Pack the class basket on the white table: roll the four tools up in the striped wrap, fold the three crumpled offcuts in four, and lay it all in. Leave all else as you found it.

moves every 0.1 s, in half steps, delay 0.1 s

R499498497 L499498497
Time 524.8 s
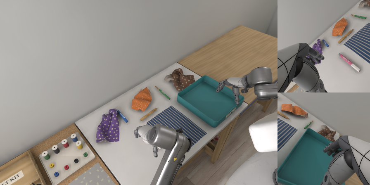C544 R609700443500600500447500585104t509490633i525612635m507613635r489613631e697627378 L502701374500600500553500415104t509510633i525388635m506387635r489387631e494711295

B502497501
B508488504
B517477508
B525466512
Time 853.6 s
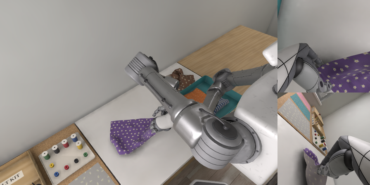C544 R509711398459586529411469467000t517543636i518555636m507548567r489546560e607684459 L517735439431572500429432519020t514474635i516424636m507453581r489457571e497619404

Rt503522492
Rt503522492
Rt503522492
Rt503522492
Rt503522492
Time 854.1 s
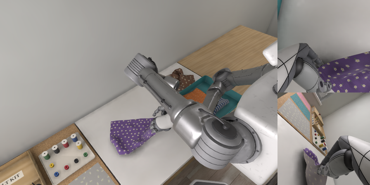C544 R509711398459586529411469467000t517543636i518555636m507548567r489546560e608684459 L516735439431572500429432519020t514474635i516424636m507453581r489457571e497619404

Rt503522492
Rt503522492
Rt503522492
Rt503522492
Rt503522492
Rt503522492
Rt503522492
Rt503522492 Lt501496500i500503500
Rt503522492 Lt501494500i500506500
Rt503522492 Lt501494500
Rt503522492 Lt501495500i500506500
Rt503522492 Lt501495500i500506500
Rt503522492 Lt501495500i501506500
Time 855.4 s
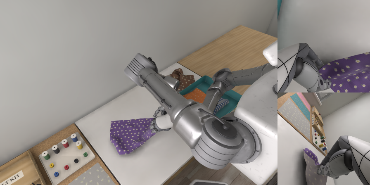C544 R509711398459586529411469467000t517543636i518555636m507548567r489546560e608684459 L516735439431572500429432519009t516467634i517431636m507453581r489457571e497619404

Rt503522492 Lt501495500i501506500
Rt503522492 Lt501495500i501506500
Rt503522492 Lt501495500i500506500
Rt503522492 Lt501495500i501506500
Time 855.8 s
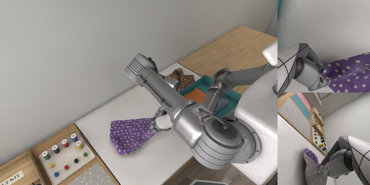C544 R509711398459586529411469467000t517543636i518555636m507548567r489546560e608684459 L516735439431572500429432519000t517460635i518439636m507453581r489457571e497619404

Rt503522492 Lt501495500i501506499
Rt503522492 Lt501495500i501506499
Rt503522492 Lt501495500i501506498
Rt503522492 Lt501494499
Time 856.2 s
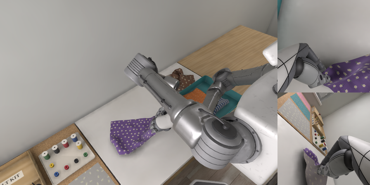C544 R509711398459586529411469467000t517543636i518555636m507548567r489546560e608684459 L516735439431572500429432519000t517458635i518442636m507453581r489457571e497619404

Rt503522492 Lt501495499i500504499
Rt503522492 Lt501489496i501511496m500500498r500500499
Rt503522492 Lt502483494i503518494m500500496r500500497
Rt503522492 Lt503479492i504521492
Rt503522492 Lt502479492m500500497r500500497
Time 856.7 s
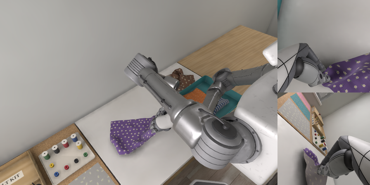C544 R509711398459586529411469467000t517543636i518555636m507548567r489546560e608684459 L516735439431572500429432519000t517457635i519443636m507453578r489457569e497619404

Rt503522492 Lt502479492m500500497r500500497
Rt503522492 Lt503478492m500500497r500500497
Rt503522492 Lt503478492m500500497r500500497
Rt503522492 Lt503478492m500500497r500499497
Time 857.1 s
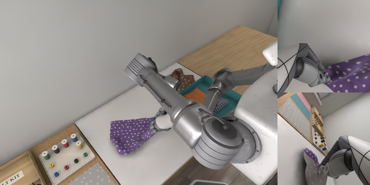C544 R509711398459586529411469467000t517543636i518555636m507548567r489546560e608684459 L516735439431572500429432519000t517458635i518444636m507453574r489457566e497619404

Rt503522492 Lt503478492m500500497r500499497
Rt503522492 Lt503478492m500500497r500499497
Rt503522492 Lt503478492m500500497
Rt503522492 Lt503478492m500499497r500499498
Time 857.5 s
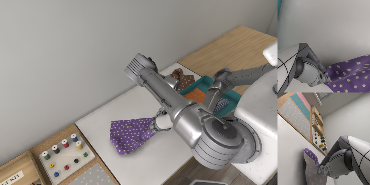C544 R509711398459586529411469467000t517543636i518555636m507548567r489546560e608684459 L516735439431572500429432519000t517457635i518444636m507453570r489455562e497619404

Rt503522492 Lt503478492
Rt503522492 Lt503478492r499498499
Rt503522492e480464522 Lt503478492
Rt503522492e456426542 Lt503478492i504520492
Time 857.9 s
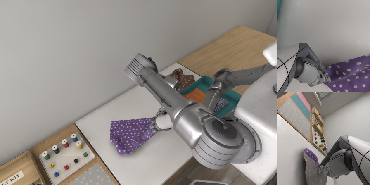C544 R509711398459586529411469467000t517543636i518555636m507548567r489546560e606681460 L517735439431572500429432519000t517458636i518444636m507452568r489454560e497619404

Rt503522492e443404546 Lt503478492
Rt503522492e439398538 Lt503478492
Rt503522492e436396529 Lt503478492
Rt503522492e434394519 Lt503477492
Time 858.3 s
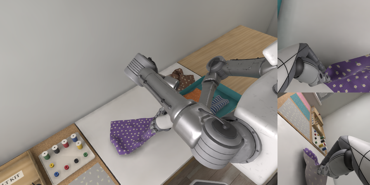C544 R508711398459586530411469467000t517543636i518555636m507548567r489546560e594661468 L516735439431572500429432519000t517458636i518444636m507452568r488453560e497619404

Rt503522492e433394508 Lt503477492
Rt503522492e433392498 L501498498t503477491
Rt503522492e433396485 Lt503477491
Rt503522492e435398476 Lt503477491
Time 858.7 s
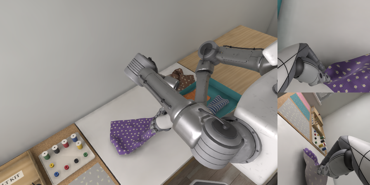C544 R509711398458586529411468467000t517543636i518555636m507548567r489546560e579640468 L517735439431572500429432519000t517458636i518444636m507452568r488453560e497619404

Rt503522492e436400467 Lt503477492
Rt503522492e441408461 Lt503477492
R501496498501502498500t503522492 L501494498t503477492
R500496497501504498500t503522492e487482490 L502488501498498499500t503477491
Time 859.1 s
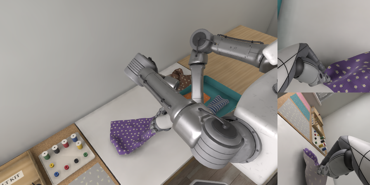C544 R508711398459586530411469467000t517543636i518555636m507548567r489546560e568623461 L516735439431572500429432519000t517458636i518444636m507452568r488453560e497619404

R500494500501508498500t503522492e495496496 L503476505495496496500t503477491
R497490500500510500500t503522492e494492495 L501466508492494497500t503477491
R494488501500512500500t503522492e489490488 L500456510491492495500t503477492
R494488501500514500500t503522492e486484486 L501452508489490494500t503477492
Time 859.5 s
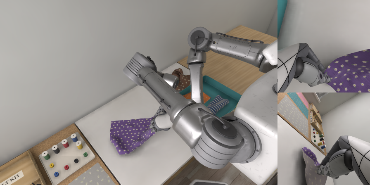C544 R508709399461586532409469472000t517543636i518555636m507548567r489546560e566622459 L517730441432574495427434519000t517458636i518444636m507452568r488453560e495617403

R494486501500516500500t503522492e489490488 L501450511488490496500t503477492
R493484502501516498500t503522492e490492490 L500452513490490497500t503477491
R494482501501518498500t503522492e492496491 L500452513490490497500t503477491
R494478501501518498500t503522492e492496491 L498452512491492495500t503477491
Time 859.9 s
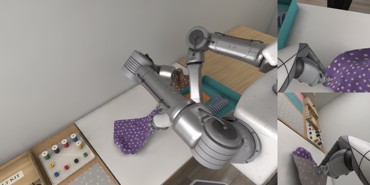C544 R506707400465587536406470483000t517543636i518555636m507548567r489546560e563620456 L517720443436575485423439518000t517458636i518444636m507452568r488453560e495614403

R496474499501518498500t503522492e492490491 L496450512491492495500t503477492
R496474499500518497500t503522492e489486488 L494452511489492494500t503477492
R494472501500520497500t503522492 L494452511488492496500t503477492
R494472501501520496500t503522492 L496452512490494497500t503477491
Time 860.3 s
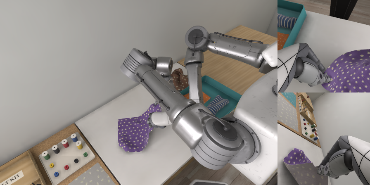C544 R505702400472587540404471496000t517543636i518555636m507548567r489546560e561617453 L515710445440576475420443518000t517458636i518444636m507452568r488453560e494611403

R496474499502518497500t503522492 L497452513490494497500t503477491
R494472501502518497500t503522492 L496450512491492495500t503477491
R494472501500520497500t503522492 L494452511491492495500t503477492
R493470499500518497500t503522492 L494454511490492497500t503477492
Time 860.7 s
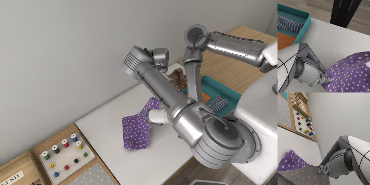C544 R504696401481588544404474509000t517543636i518555636m507548567r489546560e559616451 L515700448445576467417447518000t517458636i518444636m507452568r488453560e495609403

R494468501500514497500t503522492e496480492 L497452510492494497500t503477492
R496464502502512497500t503522492 L498450509492496497500t503477491
R499458502t503522492 L499450504495498496500t503477491
R499452502500504497500t503522492 L499450502497498498500t503477491
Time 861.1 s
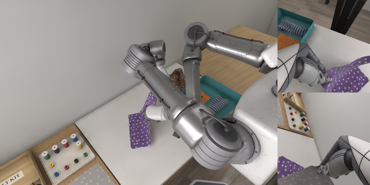C544 R503689401487588546405476519000t517543636i518555636m507548567r489546560e559611449 L513690450448576460415451518000t517458636i518444636m507452568r488453560e496607403

R499450502t503522492 L499450502t503477492
R502450501500500497500t503522492e509462507 L499450504500500497500t503477492
R502450501t503522492e511460512 L500450503498500496500t503477492
R499450502500500497500t503522492e513462510 L500450503498500496500t503477491
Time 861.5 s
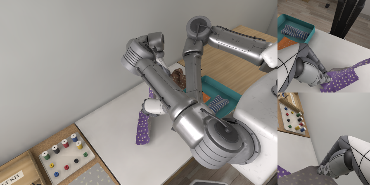C544 R503679402489589545404478520000t517543636i518555636m507548567r489546560e560603451 L513679451450577460413453518000t517458636i518444636m507452568r488453560e495601402

R499452502t503522492e514466508 L502452501500500497500t503477491
R500450503500500497500t503522492 L499450502500500497500t503477491
R500450503500500497500t503522492 L500450500498500496500t503477492
R500450500500500497500t503522492 L500452503t503477492
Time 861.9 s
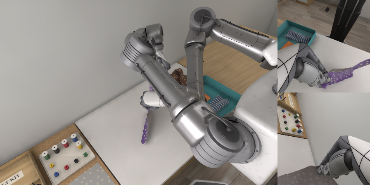C544 R502668403491589545404481520000t517543636i518555636m507548567r489546560e563596452 L513668452453578459412456518000t517459636i518444636m507452568r488453560e495597401

R499454502500500497500t503522492 L500456503500500497500t503477492
R502464501500500497500t503522492 L500462500t503477491
R502476501t503522492 L501474498498500499500t503477491
R500484500t503522492 L503486500t503477491
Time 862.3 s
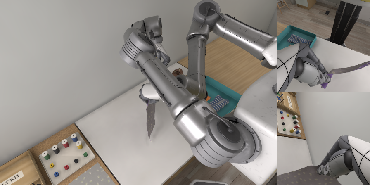C544 R502661403493589544404482520000t517543636i518555636m507548567r489546560e565591453 L512660452454579459411458518000t517458636i518444636m507452568r488453560e496594401

Rt503522492 L503494500t503477492
Rt503522492 Lt503477492
Rt503522492 Lt503477492
Rt503522492 Lt503477491
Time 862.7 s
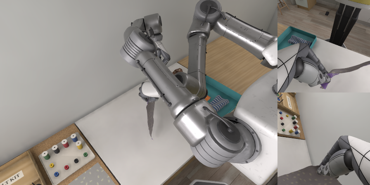C544 R502659404493589544404482520000t517543636i518555636m507548567r489546560e565590453 L512660453454579458411458518000t517458636i518444636m507452568r488453560e496594401

Rt503522492 Lt503477491
Rt503522492 Lt503477491
Rt503522492 Lt503477492
Rt503522492 Lt503477492
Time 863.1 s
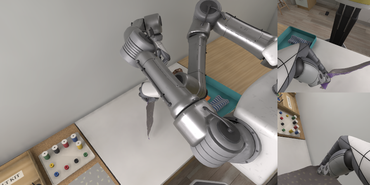C544 R502659403493589544404482520000t517543636i518555636m507548567r489546560e565590453 L512660453454579458411458518000t517459636i518444636m507452568r488453560e496594401

Rt503522492 Lt503477492
Rt503522492 Lt503477491
Rt503522492 Lt503477491
Rt503522492 Lt503477491
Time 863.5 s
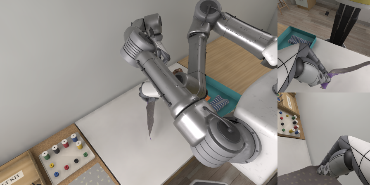C544 R502660403493589544404482520000t517543636i518555636m507548567r489546560e565590453 L512660453454579458411458518000t517458636i518444636m507452568r488453560e496594401

Rt503522492 Lt503477492
R504498498t503522492 Lt503477492
R506498499500498500500t503522492 L501498498500498500500t503477492
R510498500500494500500t503522492 L500498500503496500500t503477491
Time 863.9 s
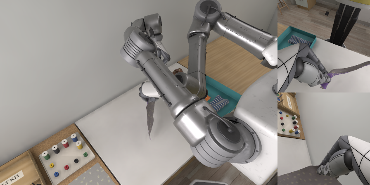C544 R502659403492589544403482519000t517543636i518555636m507548567r489546560e566590453 L512660453454579458411458518000t517458636i518444636m507452568r488453560e496594401

R515498504498492499500t503522492e518496519 L499498502503492500500t503477491
R521498506497488500500t503522492e526496526 L498498503504490501500t503477491
R525498507499484502500t503522492 L496498505504486501500t503477492
R529500508497482500500t503522492 L495498506506484499500t503477492
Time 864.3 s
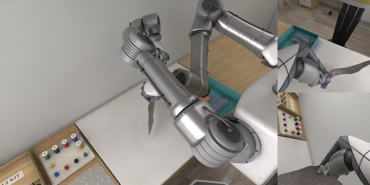C544 R505659404489590543402482512000t517543636i518555636m507548567r489546560e570589458 L512660453457580458410457512000t517459636i518445636m507452568r488453560e495594400

R531498509497480500500t503522492 L494498508506484499500t503477492
R531498509497480500500t503522492 L494498508506484499500t503477492
R531498509497480500500t503522492 L495498506507482501500t503477491
R531498509497480500500t503522492 L493498505507482501500t503477491
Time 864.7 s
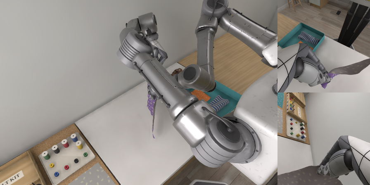C544 R511659407482590539402482497000t517543636i518555636m507548567r489546560e579591466 L510660456463582456410458497000t517458636i518444636m507452568r488453560e492594398

R531500509497480500500t503522492 L493498505507482501500t503477491
R531500509497480500500t503522492e556504539 L492498507506482499500t503477492
R530498511497480500500t503522492e555454518 L492498507506482499500t503477492
R527498508499480502500t503522492e544368474 L495498503504484501500t503477492
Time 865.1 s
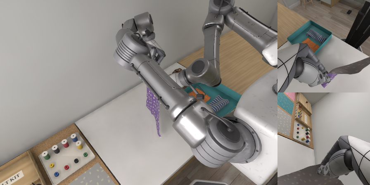C544 R517660409476591534403481482000t517543636i518555636m507548567r489546560e589588472 L509660458469584455411458483000t517458636i518444636m507452568r488453560e489594396

R527498511497480500500t503522492e543348452 L496498502506484502500t503477492
R528498512497482498500t503522492e546400470 L494498498506484502500t503477491
R529500515497482498500t503522492e550456499 L496498499506484502500t503477491
R526500518498480499500t503522492e550482514 L496500502504484501500t503477491
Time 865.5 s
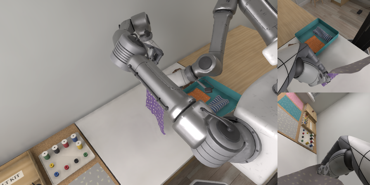C544 R522659411472591530406480471000t517543636i518555636m507548567r489546560e598566466 L508659458473585454414458473000t517458636i518444636m507452568r488453560e487593394

R527502521498480499500t503522492e555498524 L495500503504484501500t503477492
R526500518498480499500t503522492e558510530 L494500501506482502500t503477492
R527500514497480500500t503522492e559520534 L497500498505482504500t503477492
R527498514497482500500t503522492e561522533 L497498498505484504500t503477492
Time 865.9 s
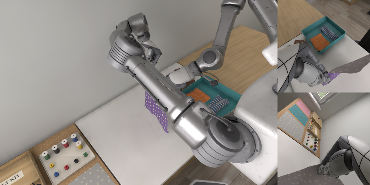C544 R527660415468591524412480457000t517543636i518555636m507548567r489546560e610567472 L507660459477586454418458461000t517458636i518444636m507452568r488453560e484591392

R526502516498482499500t503522492 L496498499504484501500t503477491
R523500516498482499500t503522492 L496500499504484501500t503477491
R522500515498482499500t503522492 L494500501504484501500t503477491
R520500513498484499500t503522492 L494500498504486501500t503477492
